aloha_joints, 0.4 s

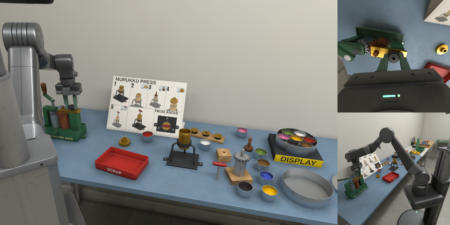R joints 18 47 62 0 72 -168, 615 -251 995, 0 0 -100, -51 -86 0, 30. Torso joints 469. Base. Camera -604 -27 1533, 75 -50 -43, -54 -84 3
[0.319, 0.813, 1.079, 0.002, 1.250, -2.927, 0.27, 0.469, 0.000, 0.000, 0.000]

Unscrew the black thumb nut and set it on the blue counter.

[0.317, 0.808, 1.081, -0.002, 1.250, -2.798, 0.41, 0.469, 0.000, 0.000, 0.000]
